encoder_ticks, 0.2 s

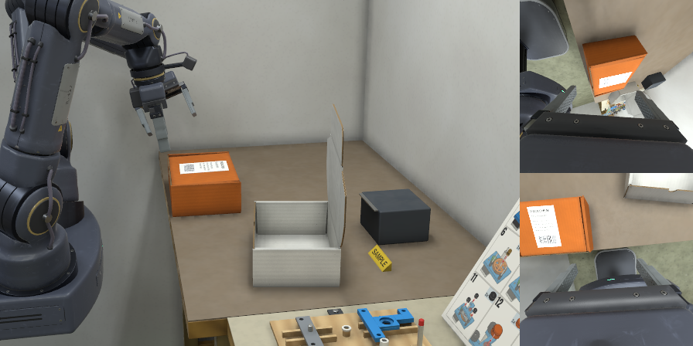R joints -46 25 15 99 -26 72 71, 318 66 1051, 17 -1 -99, -2 -100 0, 110. L joints 101 17 65 100 14 75 37, 354 374 1007, 26 -68 -69, 93 -2 38, 110. Torso joints 477. Base. Camera 249 -1378 1459, 18 93 -32, 98 -19 0
1529,2331,2214,3174,1751,2865,2852,110,3200,2240,2791,3182,2204,2904,2465,110,477,0,0,2048

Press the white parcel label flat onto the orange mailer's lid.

done
